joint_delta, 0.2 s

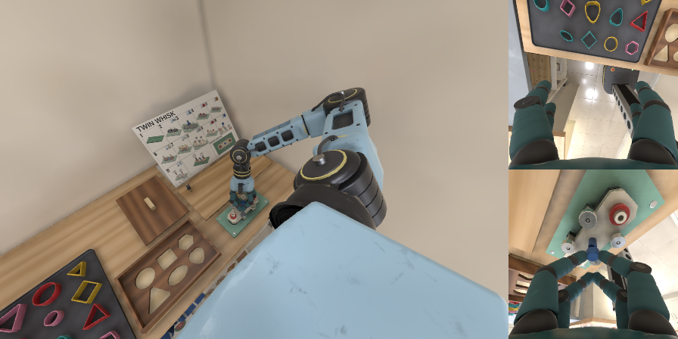R joints 48 84 -82 115 -87 62 -4, 310 -306 85, -17 30 -94, -87 -49 0, 12, tips 19 -15 130, 19 14 130, -19 4 131, -19 -6 131. L joints -46 80 55 132 91 -101 125, 328 363 289, 0 0 -100, 0 -100 0, 112, tips 19 66 131, 19 -66 131, -19 -66 131, -19 66 131. Torso joints 872. Base. Head -56 51. Camera 95 -64 687, 35 -53 -77, -83 -56 0

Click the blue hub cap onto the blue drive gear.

R494494496493495492499488t500514494i500479489m500477485r500524486 B500500500
